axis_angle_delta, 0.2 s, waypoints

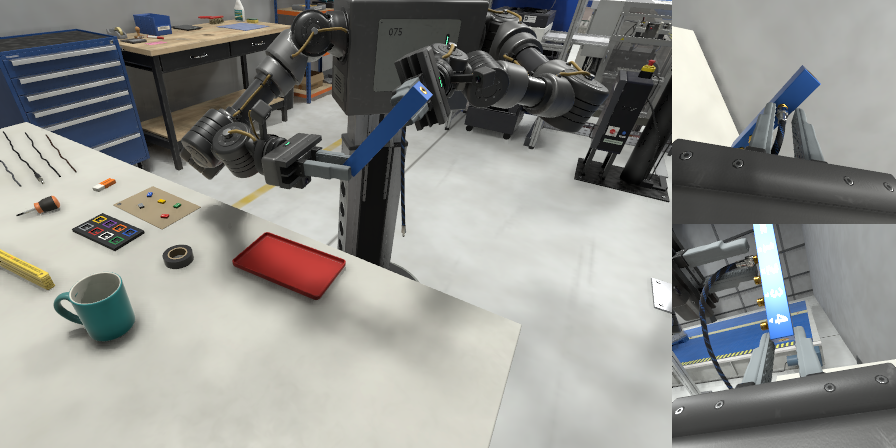R 585 -296 299, 64 76 9, 77 -64 -3, 24. L 605 -225 392, 77 -64 -5, -26 -37 89, 21. Camera 1089 -442 560, -79 21 -57, 23 97 3

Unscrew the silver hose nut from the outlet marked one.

right position: 0.0 0.0 0.1; rotation: 0.17 0.74 -0.65 0.6; gripper: 0.0
left position: 0.0 0.0 0.0; rotation: 0.77 -0.64 -0.06 32.2
